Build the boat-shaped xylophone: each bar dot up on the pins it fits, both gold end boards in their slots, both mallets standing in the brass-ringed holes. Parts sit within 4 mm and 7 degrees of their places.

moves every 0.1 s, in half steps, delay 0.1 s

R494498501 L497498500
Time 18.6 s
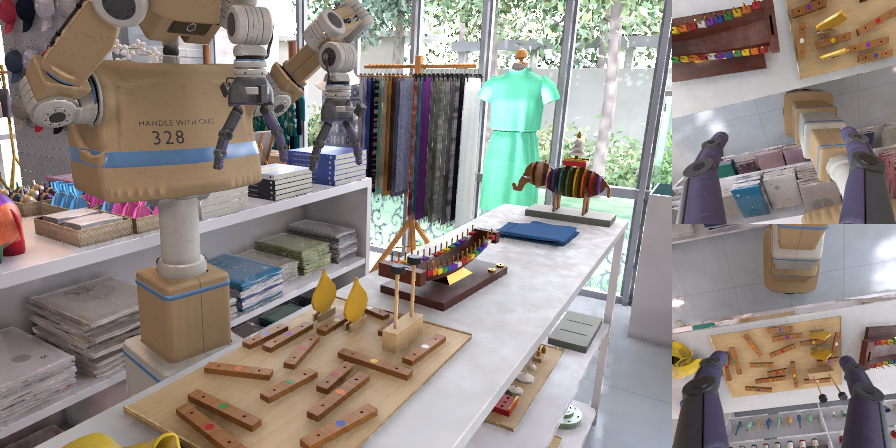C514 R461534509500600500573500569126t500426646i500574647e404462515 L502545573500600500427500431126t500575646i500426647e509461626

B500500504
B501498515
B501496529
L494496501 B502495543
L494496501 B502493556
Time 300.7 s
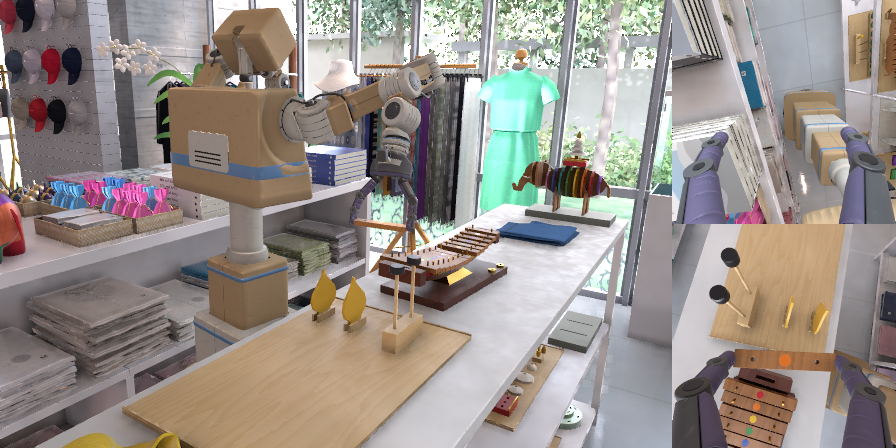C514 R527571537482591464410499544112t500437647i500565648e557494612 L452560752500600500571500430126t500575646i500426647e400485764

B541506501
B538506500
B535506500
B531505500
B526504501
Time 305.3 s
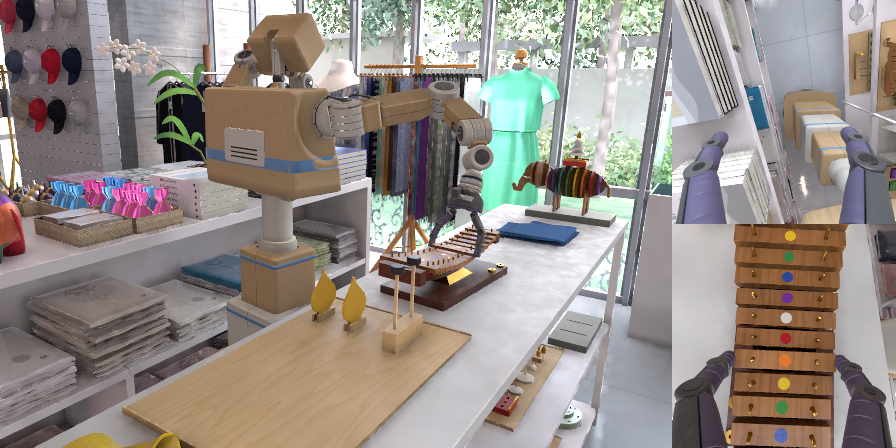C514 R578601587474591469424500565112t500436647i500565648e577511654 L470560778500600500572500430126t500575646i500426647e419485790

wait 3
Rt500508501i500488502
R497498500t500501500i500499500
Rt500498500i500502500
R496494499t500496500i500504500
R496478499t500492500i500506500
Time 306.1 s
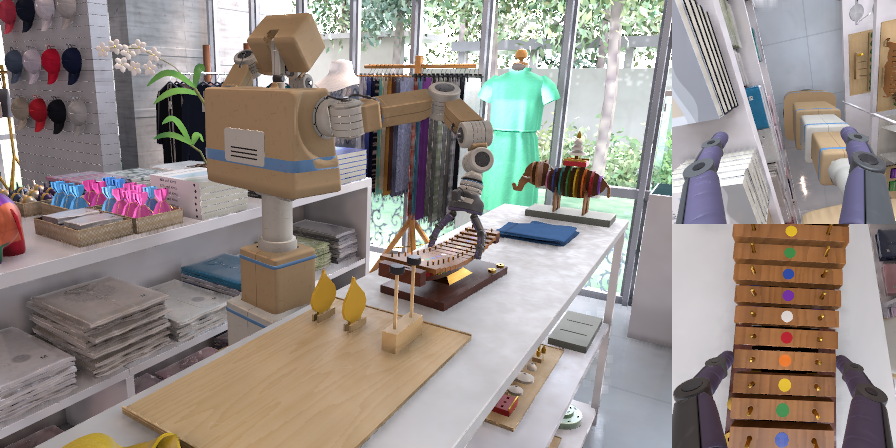C514 R578602587474591469424500565115t500435646i500567647e577512654 L470560778500600500572500430126t500575646i500426647e419485790

R494458501t500492500i500505500
R490434502t500495500i500502500
R479422501e480446515
R445432501504498498500
R412454497507498495500
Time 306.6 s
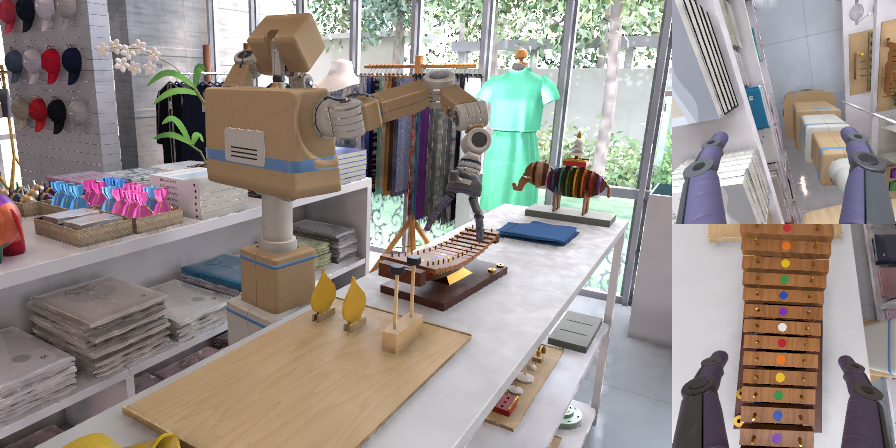C514 R575588587475592469424501565126t500426646i500572647e575504656 L470560778500600500572500430126t500575646i500426647e419485790

R399470478509498492500
R404480457511498493500
R422486438509498495500
R441486430507498495500
R460488441505498497500i500501499
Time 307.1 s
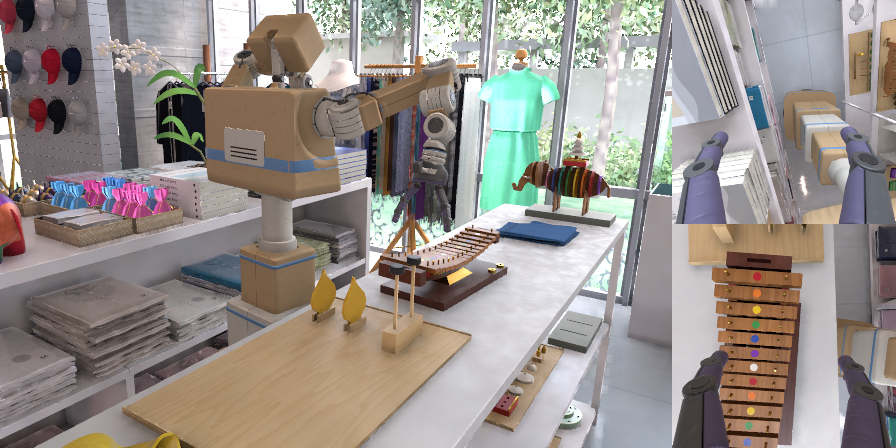C514 R553582578481595477423500563126t500426646i500572647e575496647 L470560778500600500572500430126t500575646i500426647e419485790

R472492459
R487494479500498500500
R495496493
hold
hold
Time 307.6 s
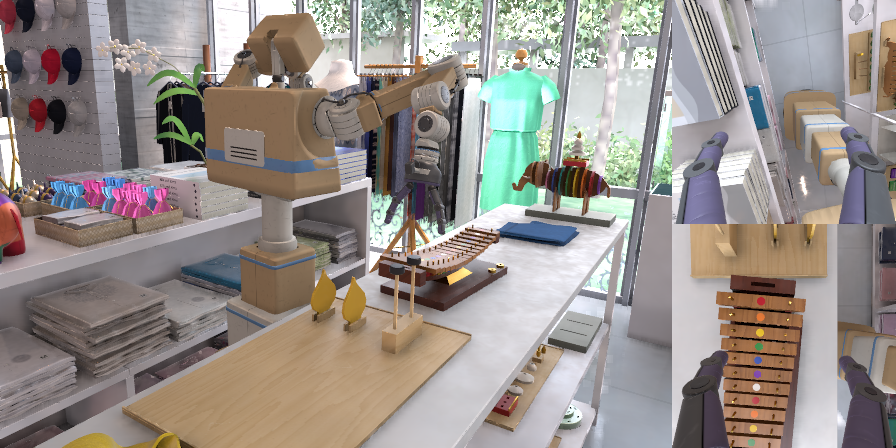C514 R548581571483596478422500562126t500426646i500573646e576494634 L470560778500600500572500430126t500575646i500426647e419485790

hold
B492499500
B478497500
B463496501
R491498492 B451495501
B444494501
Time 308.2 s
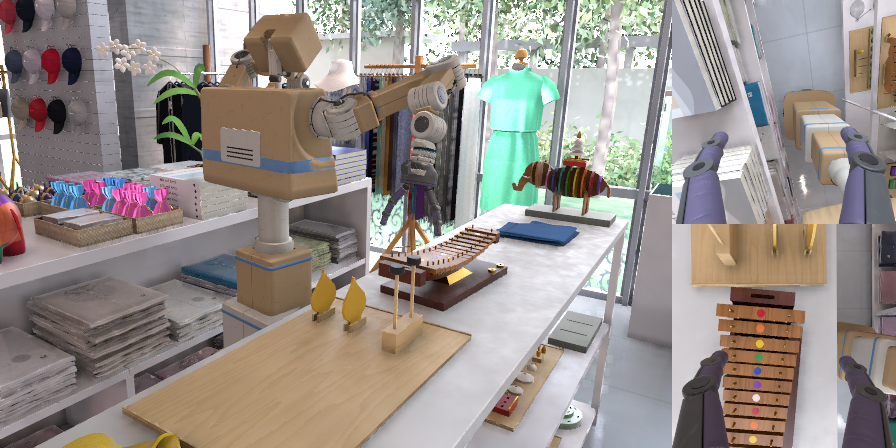C514 R545581567482596478422500562126t500426646i500573646e571494626 L468560774500600499572500430126t500575646i500426647e413485784

B442493500
B448494500
B455495501
B468496501
B484498500
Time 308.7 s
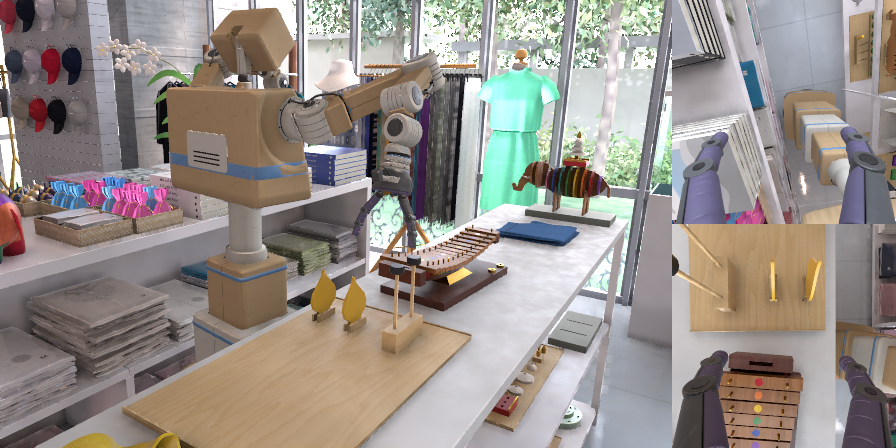C514 R526581542483596478421500562126t500426646i500573646e554494607 L448559749500600500572500430126t500575646i500426647e397485762

hold
hold
hold
hold
hold
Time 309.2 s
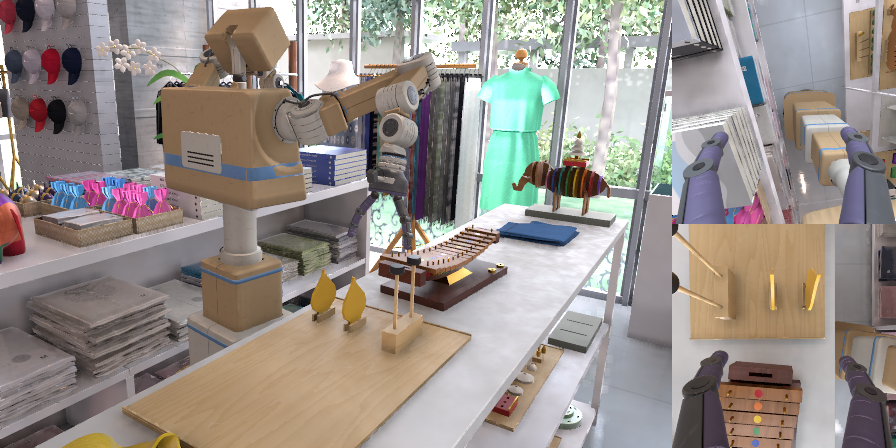C514 R525581540483596478421500562126t500426646i500573646e551494603 L446560747500600500572500430126t500575646i500426647e394485759

R488496483501500498500t500509499i500490500
R481492469503500497500t500511499i500487500
R471488450505498497500t500511500i500488500 L499500502
R456488437507498495500t500509500i500489500
R433486434508498494500t500507500i500488500
